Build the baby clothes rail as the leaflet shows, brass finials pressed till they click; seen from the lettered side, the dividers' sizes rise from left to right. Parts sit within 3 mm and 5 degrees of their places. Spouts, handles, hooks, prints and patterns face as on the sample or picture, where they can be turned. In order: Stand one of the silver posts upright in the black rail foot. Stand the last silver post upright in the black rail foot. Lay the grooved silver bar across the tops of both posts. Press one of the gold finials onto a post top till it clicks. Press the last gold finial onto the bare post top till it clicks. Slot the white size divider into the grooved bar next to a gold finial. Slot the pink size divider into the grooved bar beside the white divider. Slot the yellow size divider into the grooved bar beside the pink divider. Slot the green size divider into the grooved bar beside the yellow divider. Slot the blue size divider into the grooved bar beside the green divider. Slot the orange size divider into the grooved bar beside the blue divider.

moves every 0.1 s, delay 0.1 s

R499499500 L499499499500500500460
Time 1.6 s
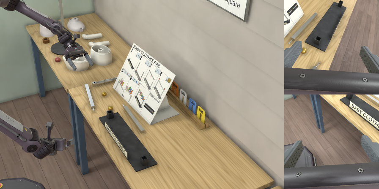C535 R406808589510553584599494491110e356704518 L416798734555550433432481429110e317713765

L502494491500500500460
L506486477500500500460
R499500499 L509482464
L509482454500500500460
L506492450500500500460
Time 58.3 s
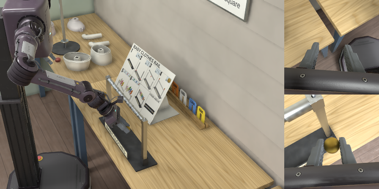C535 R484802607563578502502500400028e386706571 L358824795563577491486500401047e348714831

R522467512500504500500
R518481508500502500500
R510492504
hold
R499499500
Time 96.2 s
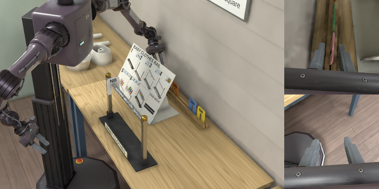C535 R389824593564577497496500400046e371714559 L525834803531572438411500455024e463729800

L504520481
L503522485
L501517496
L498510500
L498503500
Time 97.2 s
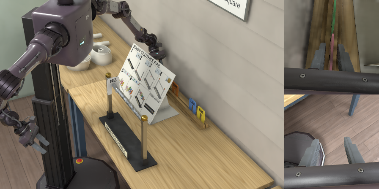C535 R389824593564577497496500400046e371714559 L526843798531572438411500455021e464738796

L499499500
L499499500500500499497
hold
L499499500500500500497
hold
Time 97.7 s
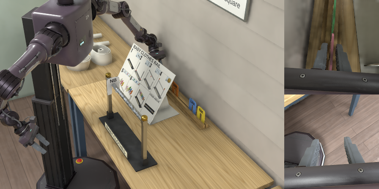C535 R389824593564577497496500400046e371714559 L526843798532572438411500455012e464738796

L499499499500500500497
hold
L499499500500500500497
hold
hold
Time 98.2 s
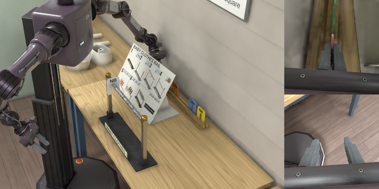C535 R389824593564577497496500400046e371714559 L526843798531572438411500455003e464738796

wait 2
L500484500
L500468498
L498461494
L495461487
L493459482
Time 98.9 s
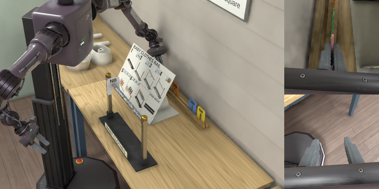C535 R389824593564577497496500400046e371714559 L527833797531572438411500455003e464723801

L492456476
Re500500499 L492452471500501500500e462468514
L493451470e466473509
L494451471501502500500
L496452470
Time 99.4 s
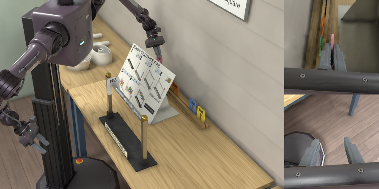C535 R389824593564576497496500400046e371714559 L523809784531572439411500454003e446703810

L494454471
L494454471
L494453471500502500500
L493453470
L493454471500503500500e483494498
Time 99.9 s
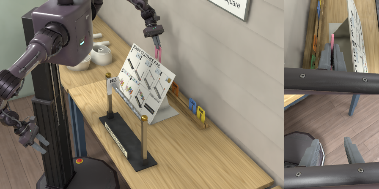C535 R389824593564577497496500400046e371714559 L520784768530573439410501457003e432693810

L494455471501504501500e487498500
L495455472502507501500
L496456473503511500500
L497464479504514500500
L499478489505516501500
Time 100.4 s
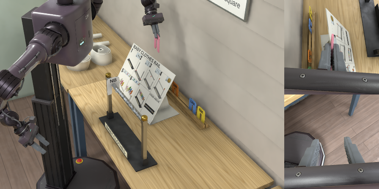C535 R388824593564577497496500400046e371714559 L518759753523575439406502467003e427690810

L499491495505518501500
L496500495504519501500
L491505491503518501500
L486506484503518501500
L480506476502519501500e524516498
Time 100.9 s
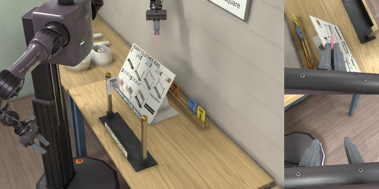C535 R389824593564577497496500400046e371714559 L516754748502581441400502499003e441692809

L475507469502519501500e523519498
L471507463501518501500e522518496
L469508460501518501500
L467508458500518501500
L466508457499516502500
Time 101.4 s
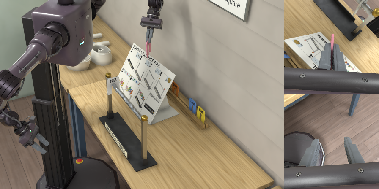C535 R389824593564577497496500400046e371714559 L503759730480583447406500534003e454702808

L466507457499515502500
L467507457499515502500
L467507457498515502500e534520479
L467508457498515503500e533513476
L467508458497515502500e536508472
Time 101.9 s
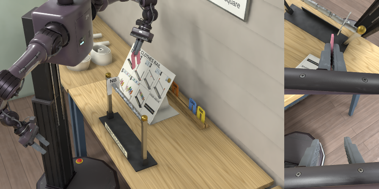C535 R389824593564577497496500400046e371714559 L485763706462581454420497561003e471714799

L467509458496516503500e535507468
L468511460496516503500e535503464
L471513463495517504500e533498462
L476513471495515504500e526502465
L485512484496511503500e516506475
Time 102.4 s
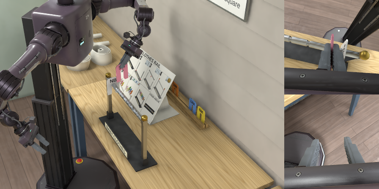C535 R389824593564577497496500400046e371714559 L468769683445575464443498582003e491716781

L492509494497507502500
hold
L499500502499501500500
hold
hold
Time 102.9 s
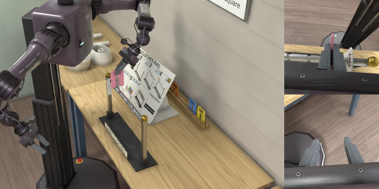C535 R389824593564577497496500400046e371714559 L464773678438572468454500589003e495718774

hold
hold
L500499502
hold
L500499502
